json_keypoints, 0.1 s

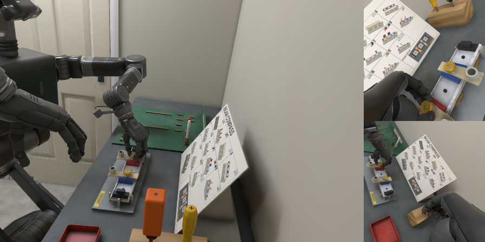R 518 -352 312, 0 0 -100, 64 77 0, 64, tips 14 7 124, 21 86 126, 4 87 126, -13 87 122, -27 89 109. L 496 35 75, 0 1 -100, -97 23 0, 15, tips 17 -28 124, 25 -57 125, 5 -60 125, -10 -40 60, -21 -40 54. Base. Camera 846 -651 593, -23 87 -43, 94 31 11
{"right": {"points": [518.1, -351.7, 432.0, 491.5, -384.0, 312.0, 545.1, -319.0, 312.1], "thumb": [14.4, 7.1, 124.4], "index": [20.9, 86.1, 125.9], "middle": [3.8, 86.6, 125.5], "ring": [-12.8, 87.1, 121.5], "little": [-27.1, 89.0, 108.9]}, "left": {"points": [496.7, 34.2, 195.4, 479.2, 39.4, 75.5, 513.7, 31.2, 75.4], "thumb": [17.0, -28.4, 124.0], "index": [24.7, -57.4, 124.8], "middle": [5.0, -60.3, 124.5], "ring": [-10.0, -40.1, 59.7], "little": [-21.3, -39.8, 53.8]}, "base": [0.0, 0.0, 0.000]}

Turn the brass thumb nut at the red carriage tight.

{"right": {"points": [518.0, -351.6, 431.6, 491.5, -383.9, 311.5, 545.0, -319.1, 311.7], "thumb": [14.7, 6.7, 124.3], "index": [20.9, 86.0, 125.9], "middle": [3.8, 86.7, 125.5], "ring": [-12.8, 87.2, 121.5], "little": [-27.5, 89.0, 109.0]}, "left": {"points": [497.8, 36.4, 195.1, 487.7, 39.6, 75.1, 507.7, 33.6, 75.1], "thumb": [18.1, -60.2, 111.1], "index": [20.9, -42.7, 118.3], "middle": [5.0, -45.5, 117.5], "ring": [-10.0, -41.2, 57.6], "little": [-21.0, -40.2, 52.1]}}
